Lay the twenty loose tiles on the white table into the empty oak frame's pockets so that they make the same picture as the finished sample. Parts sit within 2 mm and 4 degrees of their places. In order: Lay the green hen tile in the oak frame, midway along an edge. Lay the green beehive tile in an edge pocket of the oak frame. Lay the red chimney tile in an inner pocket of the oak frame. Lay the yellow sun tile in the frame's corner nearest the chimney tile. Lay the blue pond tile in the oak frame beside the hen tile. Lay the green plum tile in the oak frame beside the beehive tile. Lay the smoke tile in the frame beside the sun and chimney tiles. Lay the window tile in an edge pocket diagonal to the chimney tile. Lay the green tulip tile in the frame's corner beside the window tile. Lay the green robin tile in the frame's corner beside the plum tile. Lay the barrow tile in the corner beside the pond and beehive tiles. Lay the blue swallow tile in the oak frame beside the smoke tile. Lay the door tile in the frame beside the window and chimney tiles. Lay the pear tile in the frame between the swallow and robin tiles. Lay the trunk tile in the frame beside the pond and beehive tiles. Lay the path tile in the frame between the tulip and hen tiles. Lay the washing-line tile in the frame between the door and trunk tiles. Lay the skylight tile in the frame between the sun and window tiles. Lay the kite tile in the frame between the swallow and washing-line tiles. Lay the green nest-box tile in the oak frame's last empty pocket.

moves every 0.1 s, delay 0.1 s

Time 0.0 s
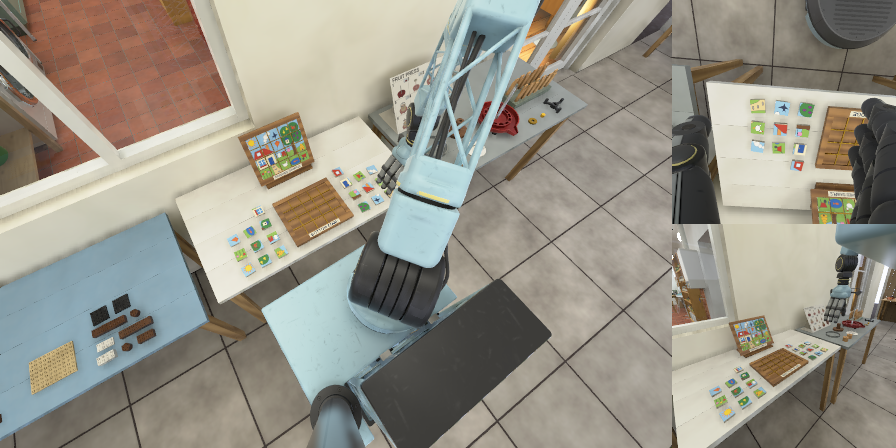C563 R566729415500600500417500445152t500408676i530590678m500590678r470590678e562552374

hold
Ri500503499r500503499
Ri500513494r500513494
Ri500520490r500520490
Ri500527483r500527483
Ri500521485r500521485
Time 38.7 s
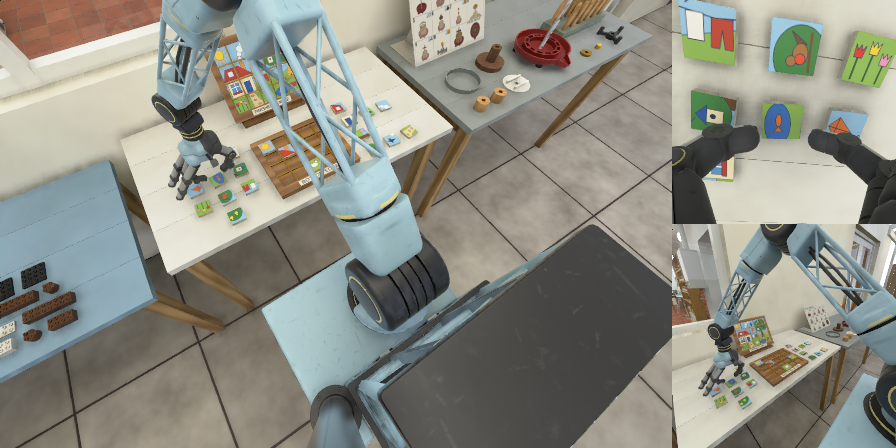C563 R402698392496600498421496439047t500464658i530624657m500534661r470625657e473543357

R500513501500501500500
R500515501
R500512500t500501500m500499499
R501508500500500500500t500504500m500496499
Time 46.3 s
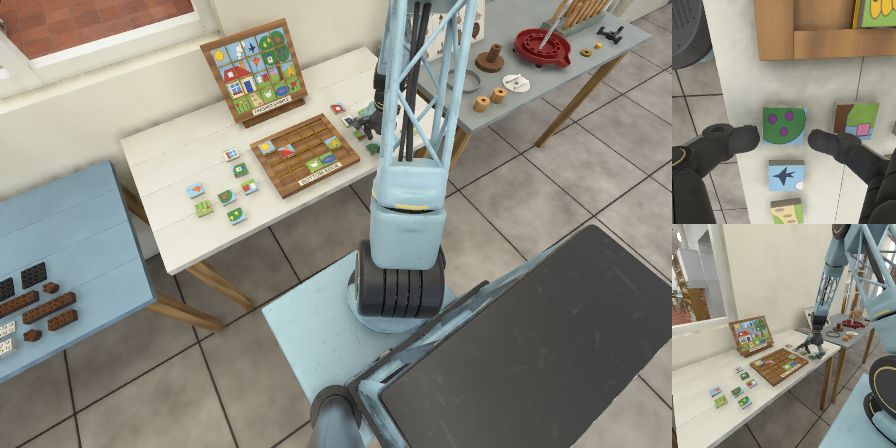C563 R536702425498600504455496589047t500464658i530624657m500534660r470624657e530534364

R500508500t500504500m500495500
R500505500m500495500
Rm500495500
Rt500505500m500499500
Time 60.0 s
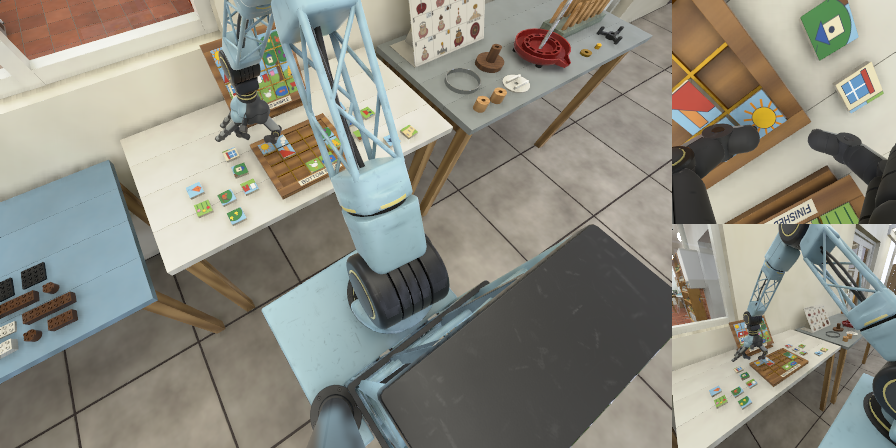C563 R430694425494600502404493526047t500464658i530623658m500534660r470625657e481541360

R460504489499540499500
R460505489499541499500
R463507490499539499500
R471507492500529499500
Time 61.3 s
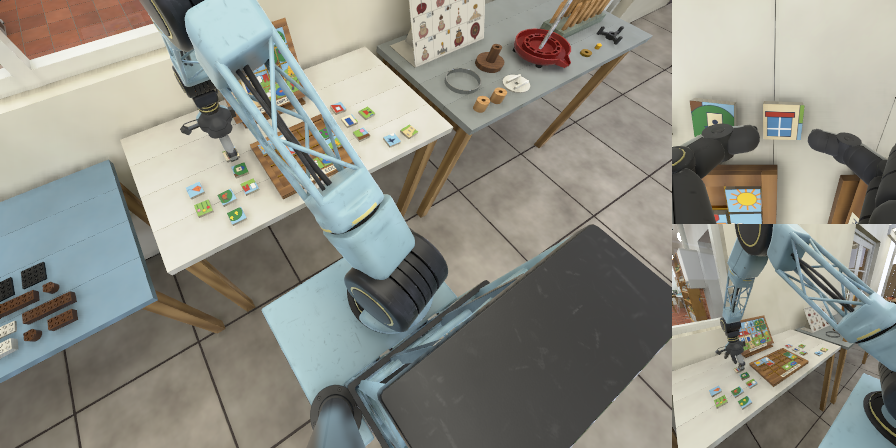C563 R408698420498600504449496586047t500464658i530623658m500534660r470625657e456549349

R500514500
R500512499t500501500m500499499
R500509499t500504500m500496499
R500505500m500495500
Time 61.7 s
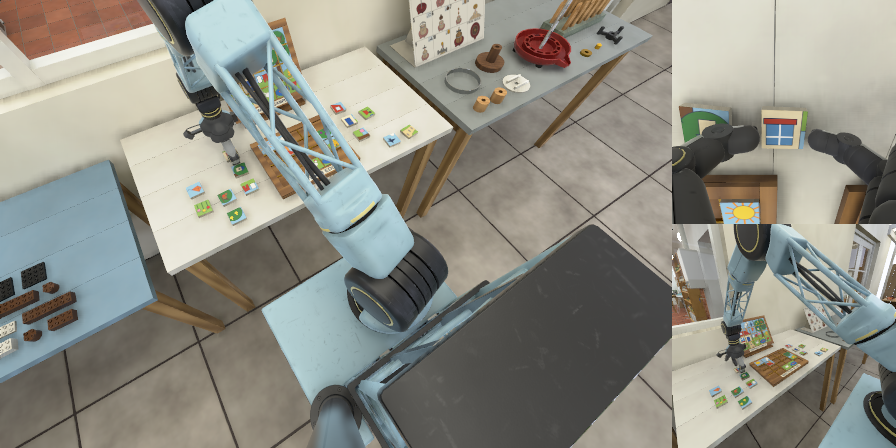C563 R408703420498600504449496586046t500464658i530623658m500534660r470625657e455552351

Rm500495500
Rt500505500m500495500
Rt500502499i500501499m500498499r500499501
Rt500504499i500497503m500496498r500494505
R500500500t500503499i500493505r500493506
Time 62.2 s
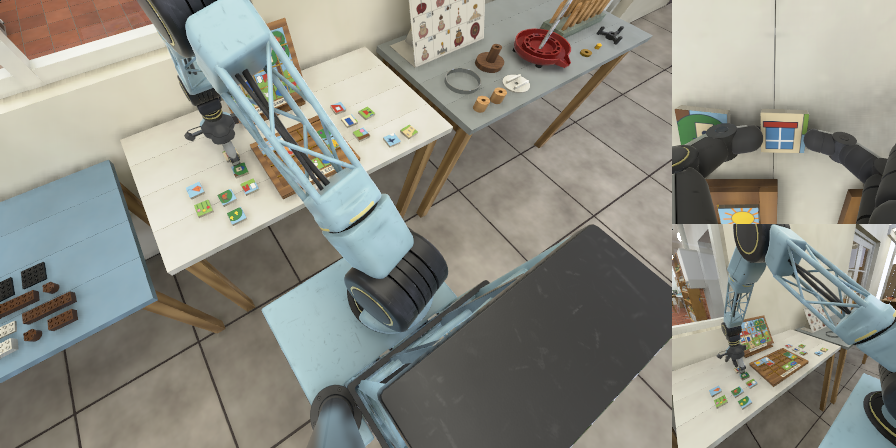C563 R408704420498600504449496586039t500467658i530623658m500530660r470624657e455552351

R500496500i500493506r500492506
R501490500i500494505m500496499r500492506
R503483499500497500500i500494504m500497499r500492506
R509480496501491500500i500499500r500494504
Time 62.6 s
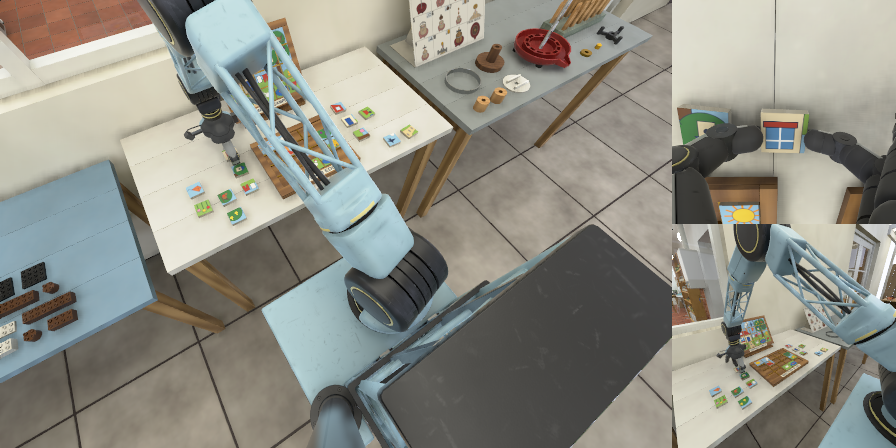C563 R409701420498600504448496585039t500467658i530615665m500530660r470614665e457549350

R524482490502477500500i500501499
R539485485503462499500i500498501r500499501
R548491483503455499500i500497502r500501499
R548496482503454500500
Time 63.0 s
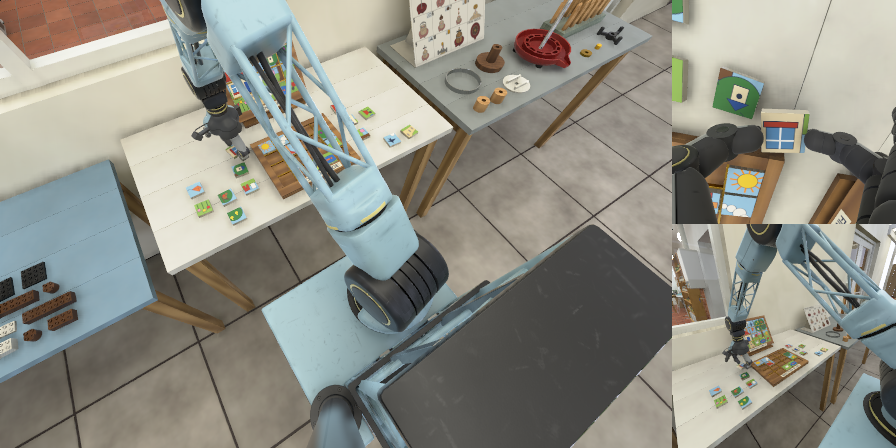C563 R418695416497600506424494565039t500468658i530614666m500530660r470610668e466541349

R544499483502457501500t500502499r500502499
R540499484502461501500i500501500
R537500486502465501500i500501499
R534501487502467501500
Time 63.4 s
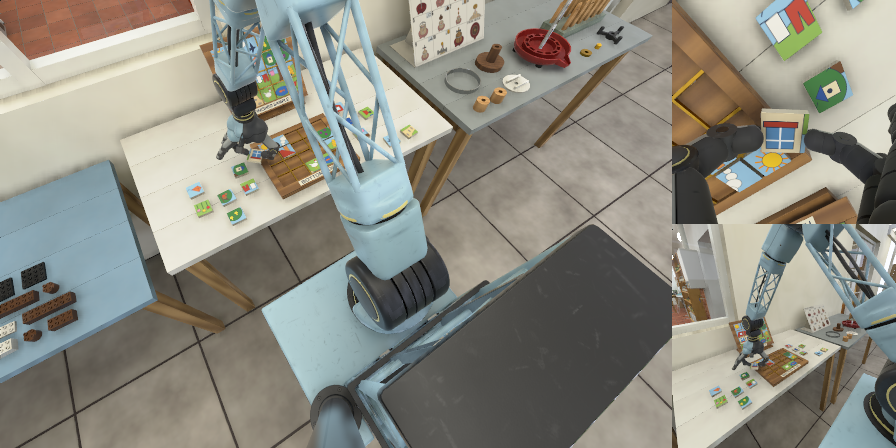C563 R438694408492599507400492500039t500468658i530612667m500530660r470612667e490531352

R533500488501469501500
R530500489500471501500
R524500491500477501500
R517501494500484501500
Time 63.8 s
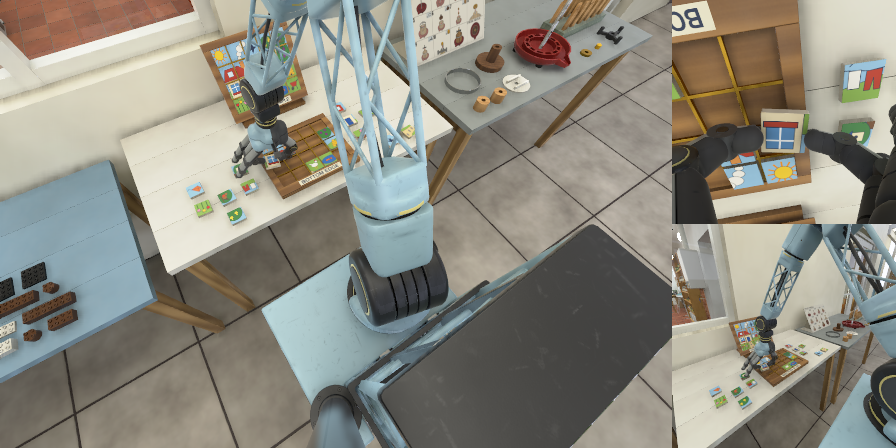C563 R451694402488599504411491456039t500468658i530612666m500530660r470612667e505529356

R508501497500492501500
hold
hold
R500500500
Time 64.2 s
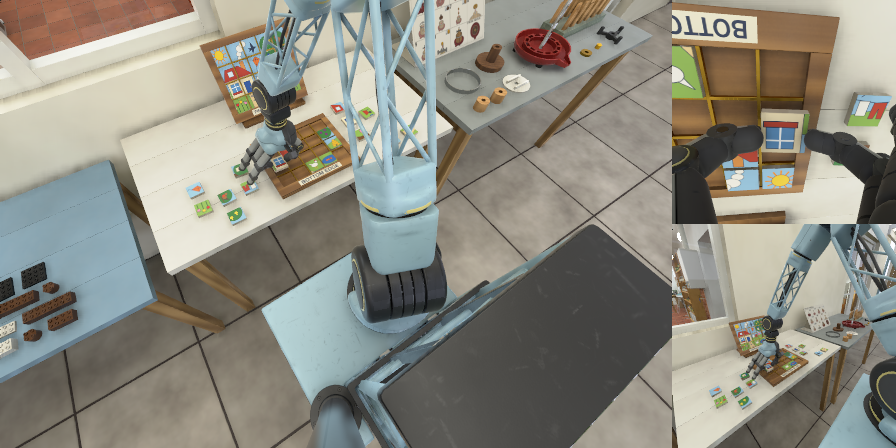C563 R454695401486599503416490447039t500468658i530612666m500530660r470612667e509529356

R500503500500501499500
R500507500500500498500
R499509500
R500508500
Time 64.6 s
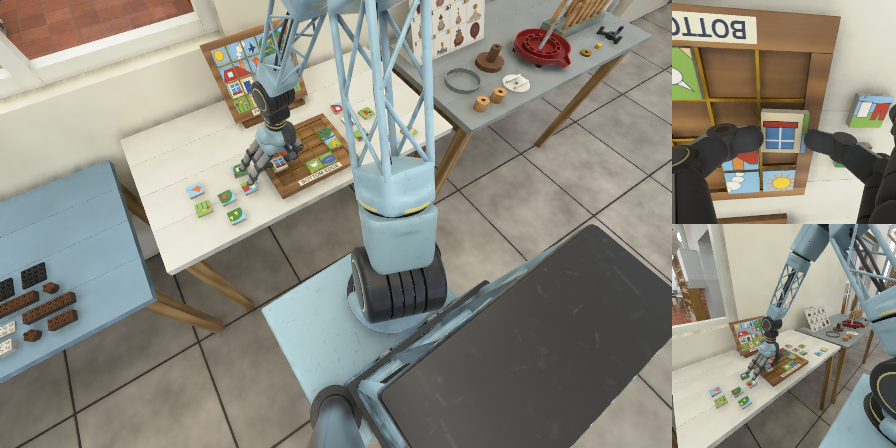C563 R454696401488599503416491447039t500468658i530612666m500530660r470612667e507530357

R501506500
R501504500
R501502500
R502500499
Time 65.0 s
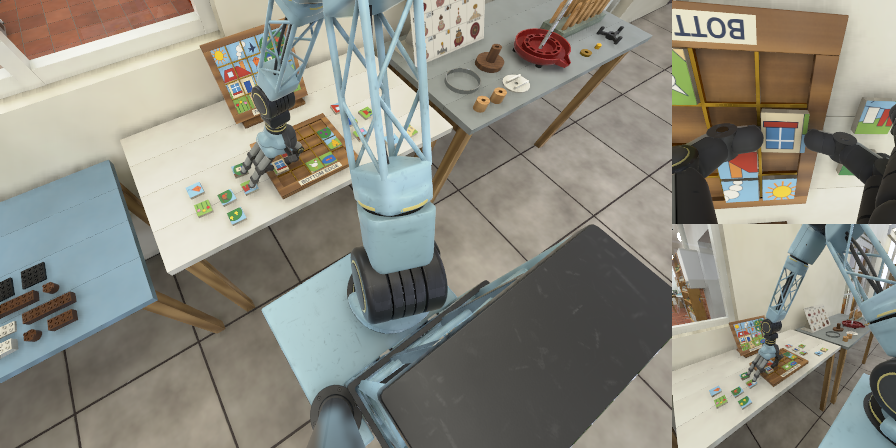C563 R454699401488599503416491447039t500467658i530612666m500530660r470612667e506532359

R501501500498500498500
R500502501495500497500m500498499
R499503501495500497500t500501500m500499500
R500501501497500498500t500499500m500501500
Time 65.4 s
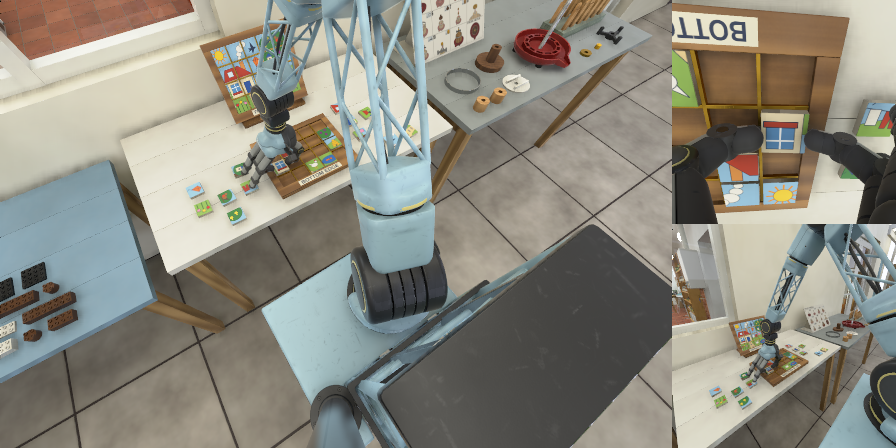C563 R455700401491600498415492447039t500468658i530612666m500530660r470612667e506533361

hold
Rt500498500i500502499m500502500r500502499
R500500500t500496500i500507495m500503500r500507495
Ri500509493r500508493
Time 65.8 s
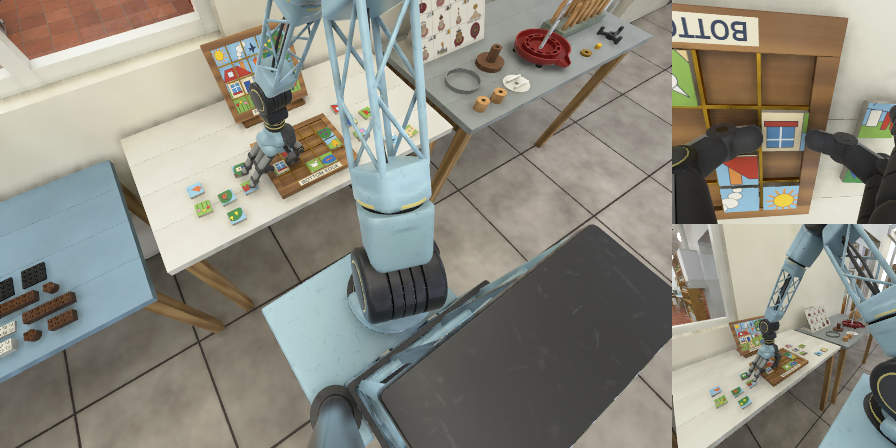C563 R454700401492600497415492448041t500467658i530613666m500531660r470613666e505534361

Ri500508494r500506494
Rt500499500i500506495r500505496
R500497500r500507494
R499493499
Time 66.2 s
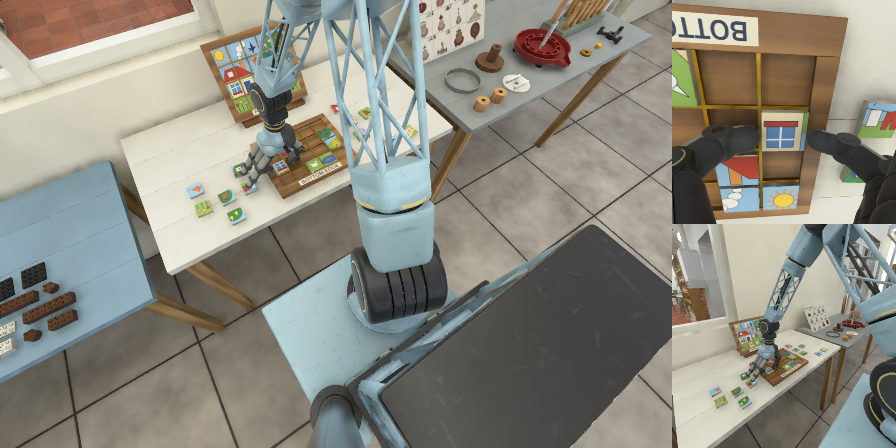C563 R454700401492600497415492448046t500464658i530623658m500534660r470619662e505533361

R497490498499498500500i500501499
R491489494499493500500i500501499r500503497
R475489484500481499500r500503497
R457490473501469499500
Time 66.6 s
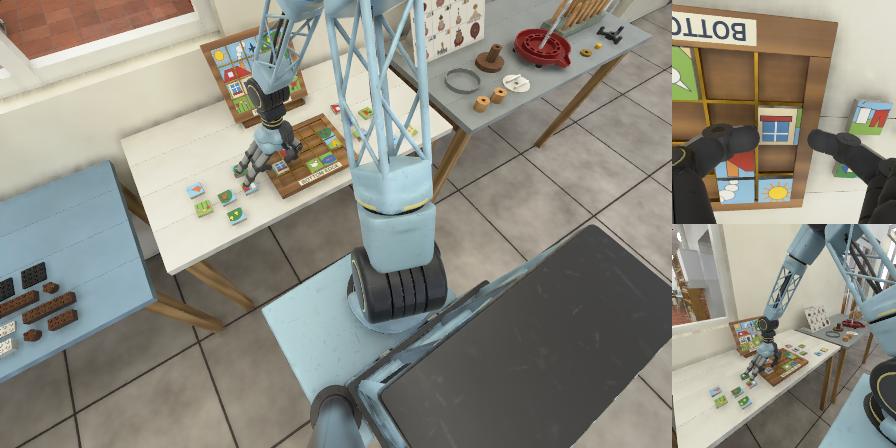C563 R452696400493600496419491441046t500464658i530624657m500534660r470622659e505532359

R448494467501463499500r500504496
R447498466501462499500e473507500
R448500467500462500500e472510502
R447500466500462500500e473512503
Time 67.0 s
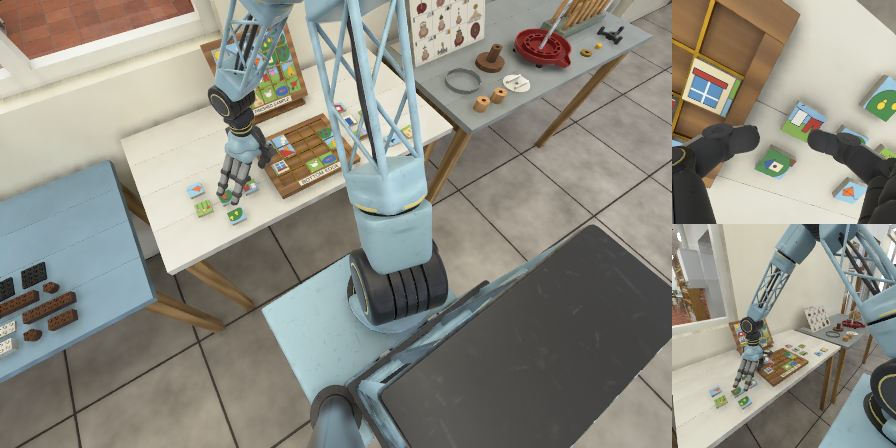C563 R430694386497600494461494408046t500464658i530624657m500534660r470622659e494534359

R449502467501462500500
R449503467501463500500
R449505467501464501500
R453507469501466501500
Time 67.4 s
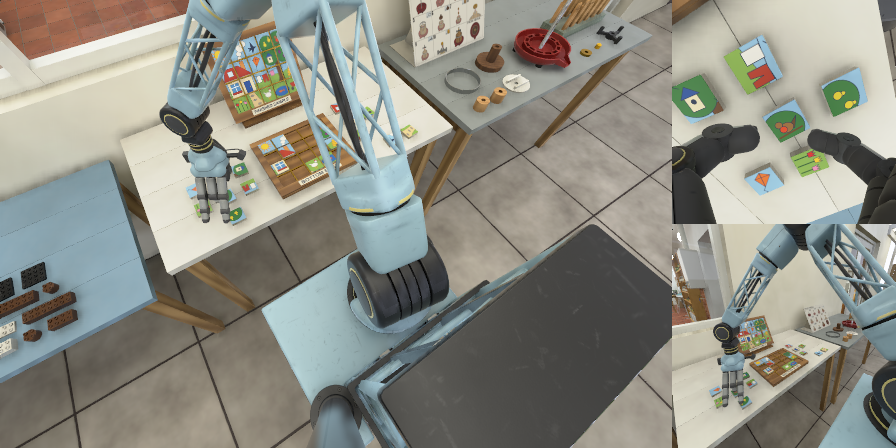C563 R409694373501600495515495401046t500464658i530625657m500534660r470622659e482541361

R466508477501474501500
R478506486500484501500
R491503494500493501500
R497501499
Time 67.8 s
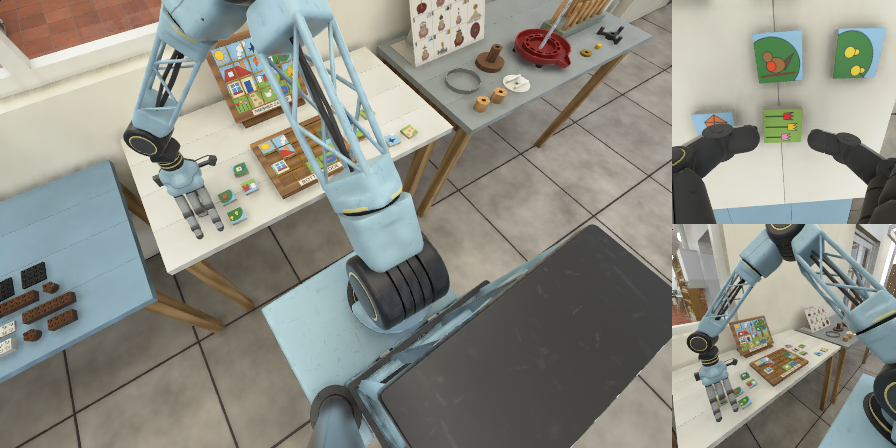C563 R396697365502600496546495411046t500464658i530625657m500534660r470622659e476546362

hold
hold
R500507500500500500500
R499514500
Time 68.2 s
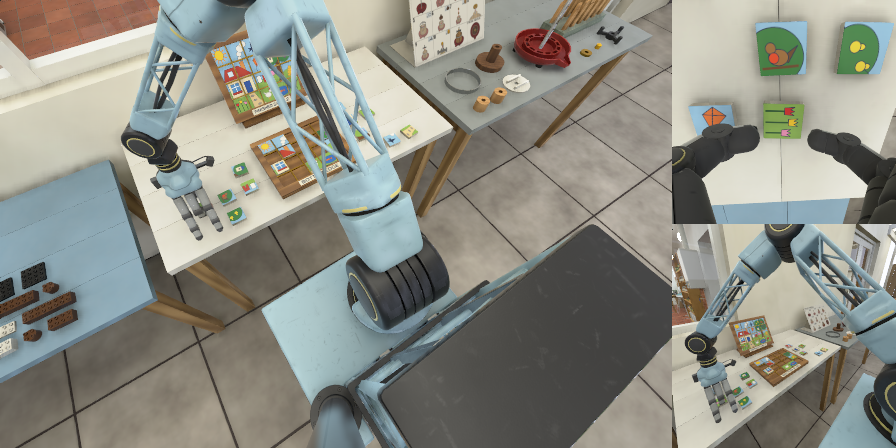C563 R395698364502600496548496412046t500464658i530625657m500534660r470622659e474547362

R499516500
R500513499t500501500m500498500r500503497
R501508499t500504500m500495500
R500505500m500495500
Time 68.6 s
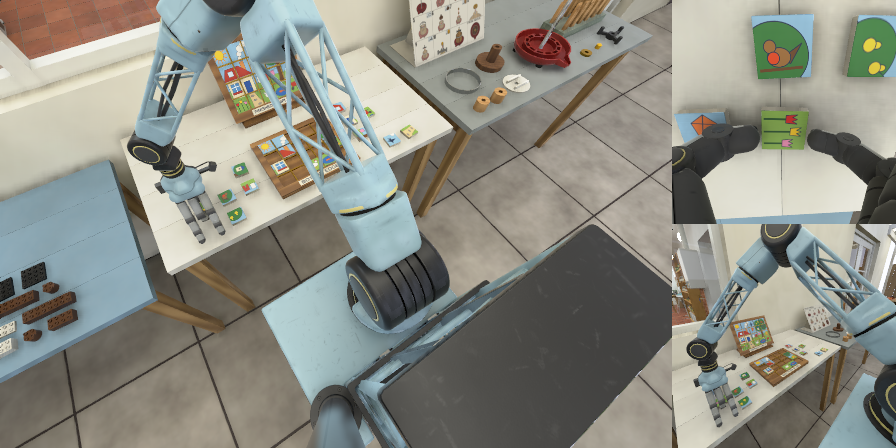C563 R395704364502600496548495412044t500465658i530625657m500532660r470621660e472550363

Rm500495500r500503497
Rt500505500m500500499
Rt500502500i500499501m500497499r500503497
Rt500504499i500494505m500494498r500499500
Rt500503499i500493506r500496503
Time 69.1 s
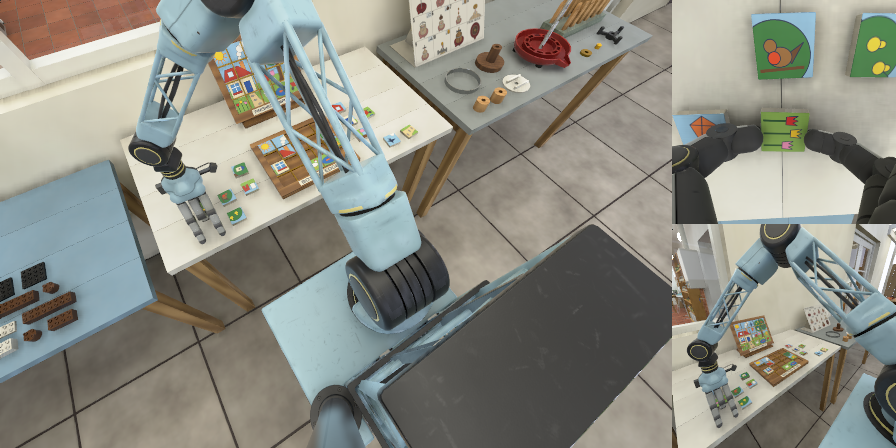C563 R395704364502600496548496412039t500467658i530624657m500530660r470620661e471550363

R501500500i500492506m500495498r500495504
R501495500i500492506
R501489500t500502499i500492506
R503483501500503500500i500493505m500496499r500503498
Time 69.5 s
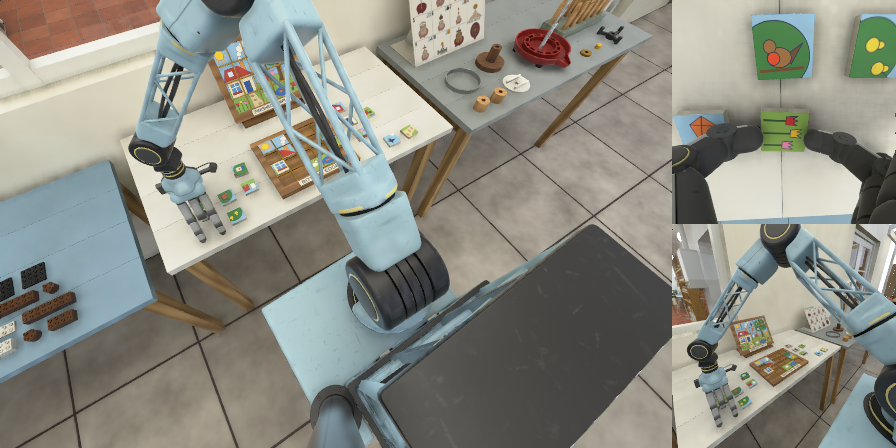C563 R395704364502600496548496412039t500467658i530615664m500530660r470612667e472550363

R507480503499510500500
R520480508499526500500i500498501r500504497
R532484513498542501500i500501500m500497499
R538491515498549502500i500502499
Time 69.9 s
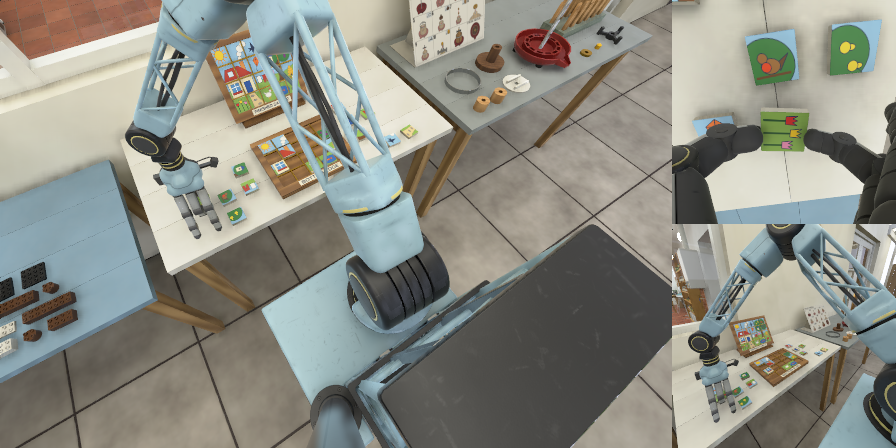C563 R401695366500600495523495403039t500467658i530609669m500530660r470615665e480540358

R538497516499550502500i500502499r500501499
R538500515499550501500i500501499r500501499
R538500515499549501500
R538500515500549501500i500501499r500503498
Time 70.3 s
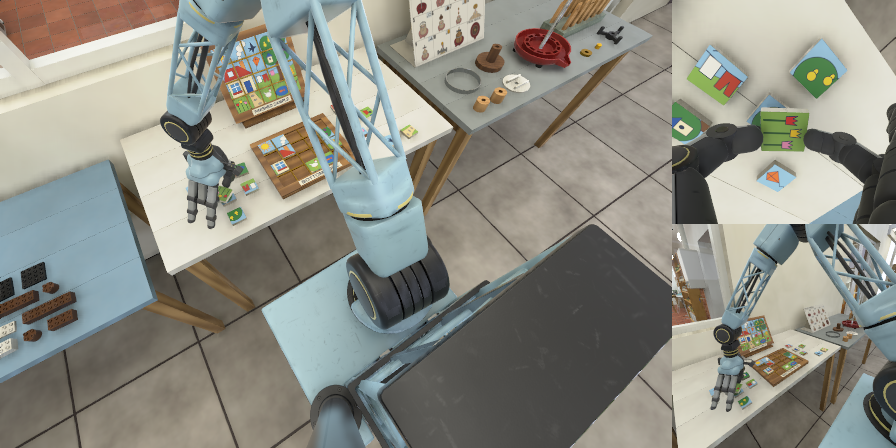C563 R415694372494600496460494409039t500467658i530611668m500530660r470615666e485533353

R538500514501549501500
R537500513501549501500
R537500515501549501500
R537500515502549501500
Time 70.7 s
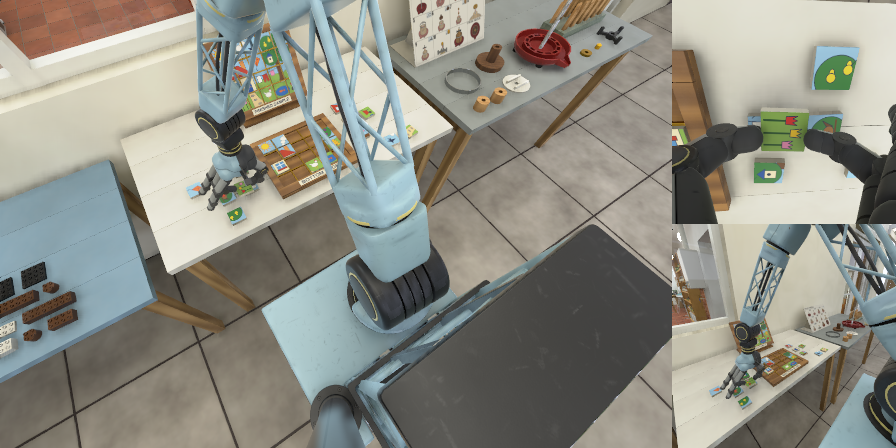C563 R430694378490599502409492459039t500467658i530612667m500530660r470617664e488527344

R537500514502549500500
R537499513502549499500
R536500514502549499500
R535501514503548499500
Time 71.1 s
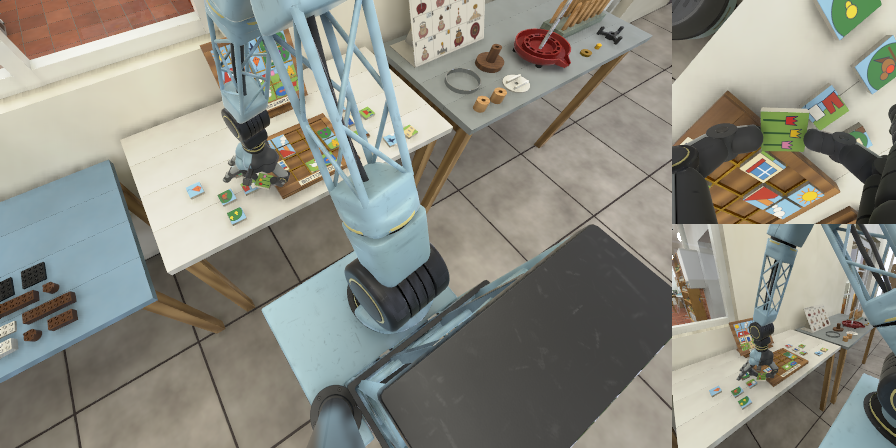C563 R446694384493599511405490530039t500467658i530612667m500530660r470617663e485523335

R532501513503544498500e474502481
R524501509502532498500e477504486
R514501506501519498500e483504491
R507501503501509499500e490503495
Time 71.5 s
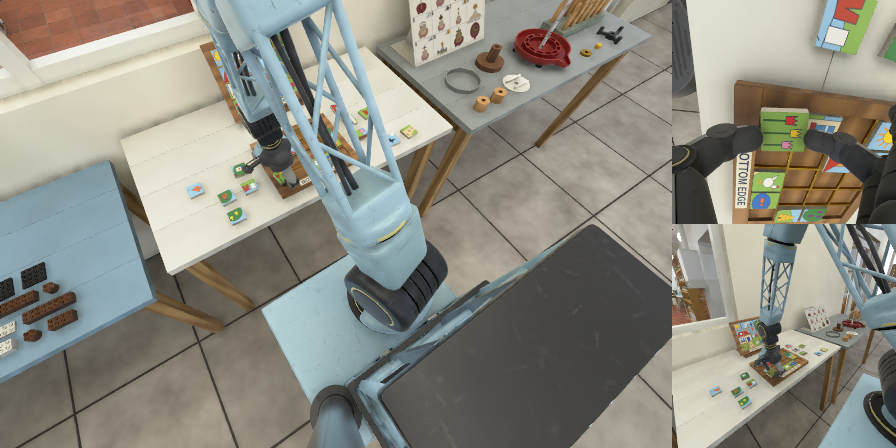C563 R460694390502599515443489582039t500467658i530612667m500530660r470617663e476524329

hold
hold
R500500500500499499500
R500500500
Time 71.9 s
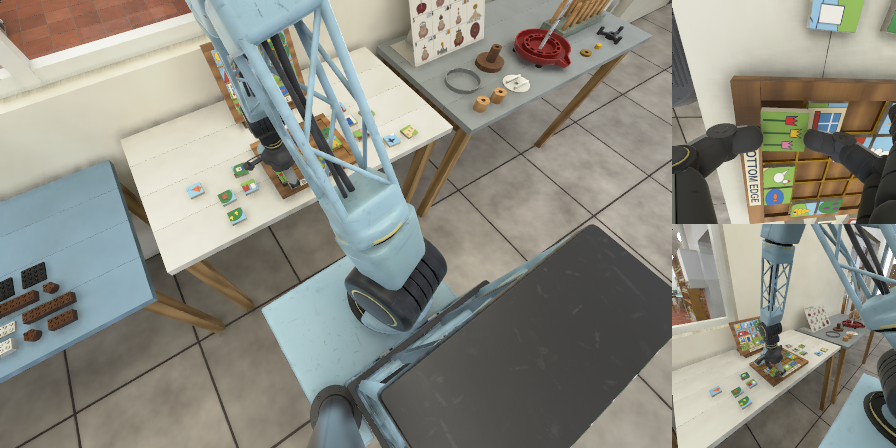C563 R461694390504599516447489584039t500467658i530612667m500530660r470617663e475524328

hold
R500504500499500500500
R499507500
R500508501
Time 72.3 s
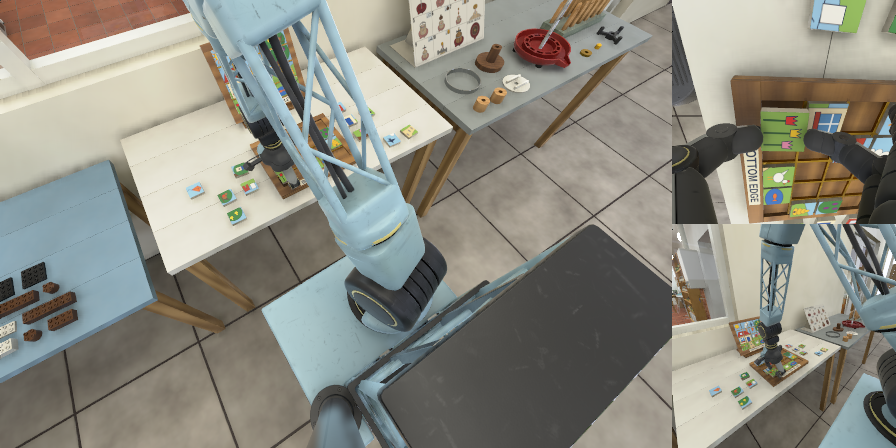C563 R461696390504599515447490584039t500467658i530612667m500530660r470617663e474525329

R500507500
R500506500
R500504500
R499501498
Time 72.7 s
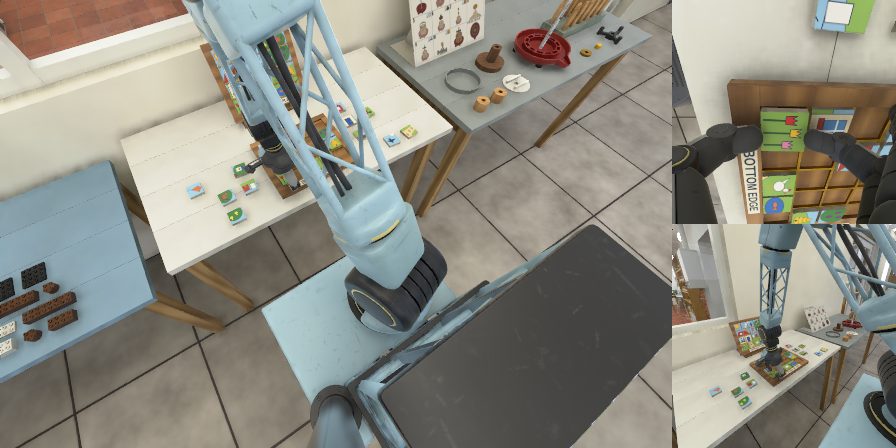C563 R461698390504599515447490584039t500467658i530612667m500530660r470617663e473526331

R500500497499500501500
R500502499498500503500
R501503501496500505500t500501499m500498499
R501502501497500505500t500501500m500499500
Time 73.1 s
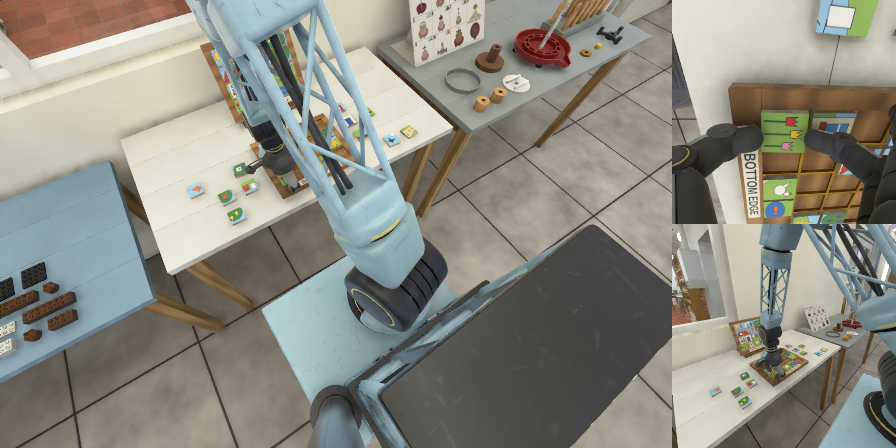C563 R461699390502599513447490584039t500467658i530612667m500530661r470617663e477526335

R501500501498500503500t500499500m500501500
hold
Rt500498500i500502499m500502500r500501499
Rt500496500i500507495m500504500r500504497
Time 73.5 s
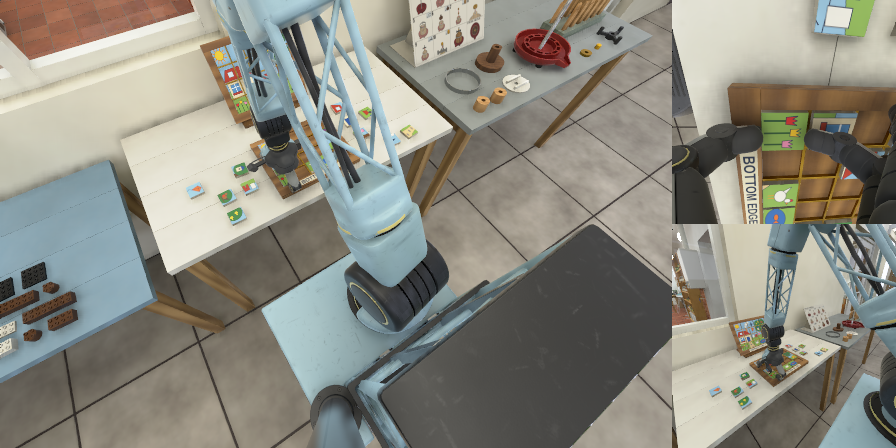C563 R461700390498599510447490585040t500467658i530612667m500531661r470617663e480526338

Rt500497500i500509493r500506495
Ri500508493r500505495
R501499500i500506495r500504497
R500496500i500504497m500500499r500502498
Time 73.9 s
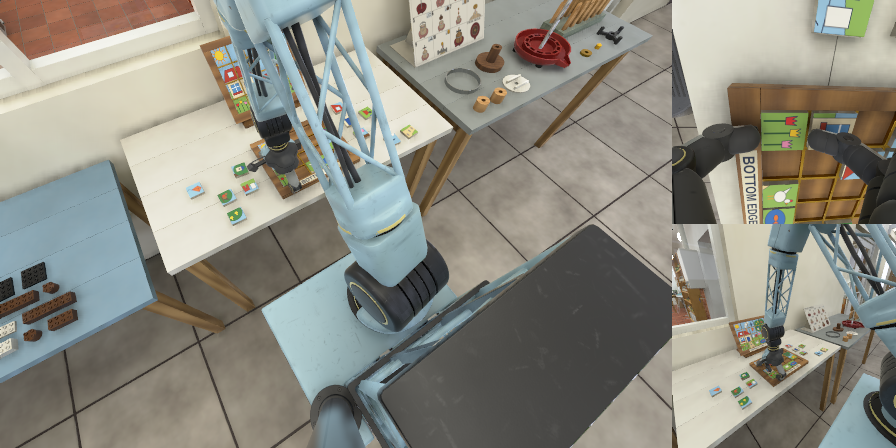C563 R461700390498599510448490585047t500464658i530621660m500534661r470622660e481526338

R499493500e500496493
R496490498e499495490
R486489495
R464489489498499500500
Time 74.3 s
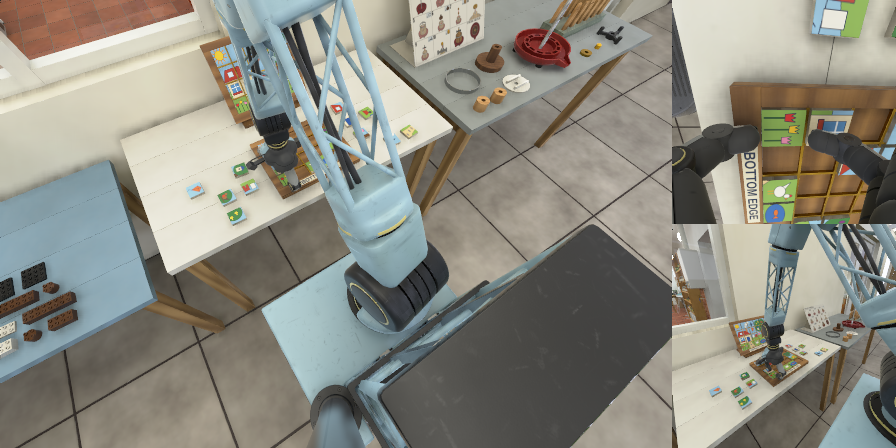C563 R460697389498599510448490585047t500464658i530625657m500534660r470624657e481525335

R443492482497499500500
R432498478497499500500i500500499
R432503477498499500500
R435506479497498500500i500502498
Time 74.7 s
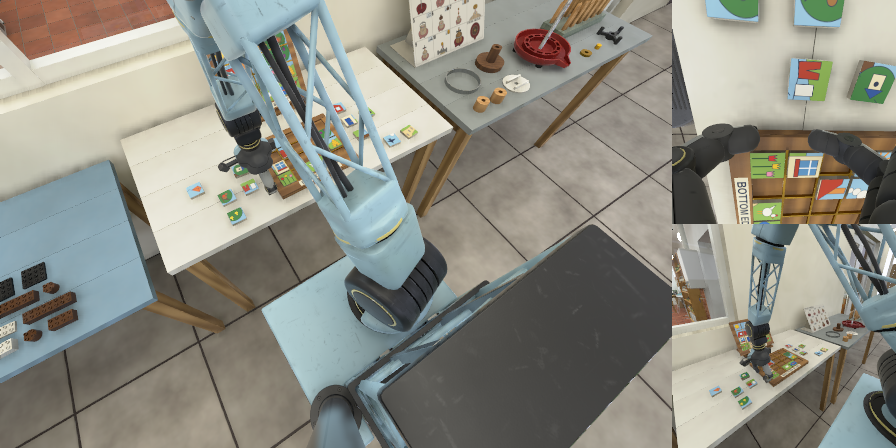C563 R436694382498600507447493584047t500464658i530623659m500534660r470624657e468527326

R440508481
R455508486498499501500
R473506490
R489502496
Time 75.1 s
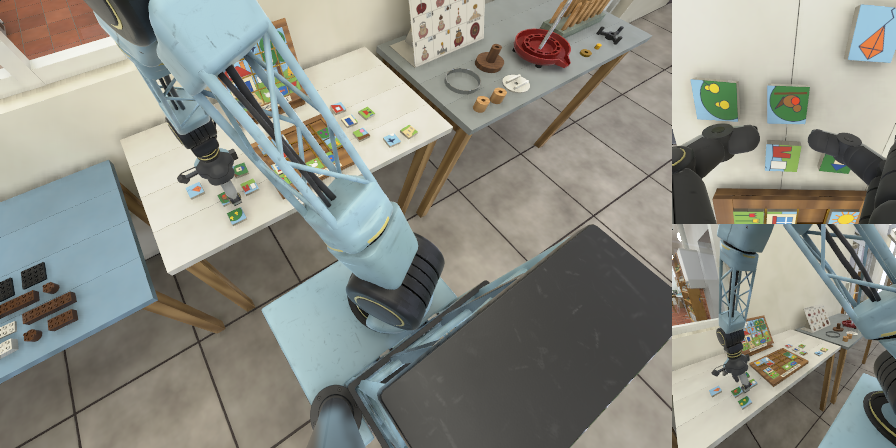C563 R416697376499600504445496583047t500464658i530623659m500534660r470624657e459532324

hold
hold
hold
hold
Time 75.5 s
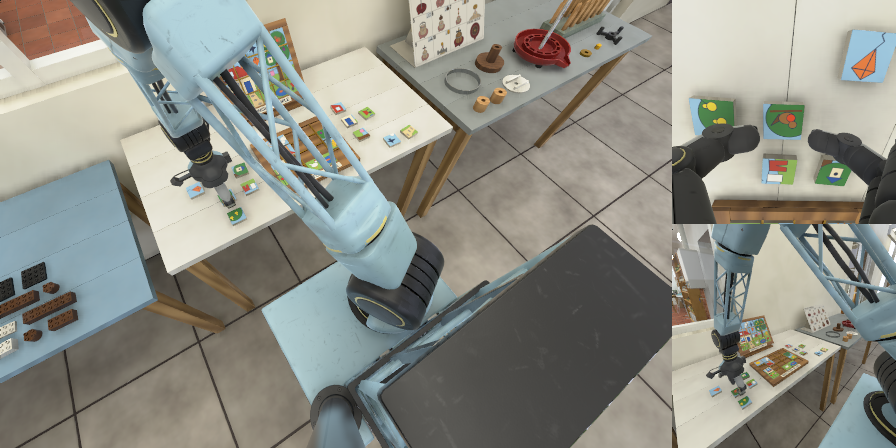C563 R413698375498600504445496583047t500464658i530623658m500534660r470624657e457533324

R500507500
R500513500
R500515500
R500512500t500501500i500501498m500498500
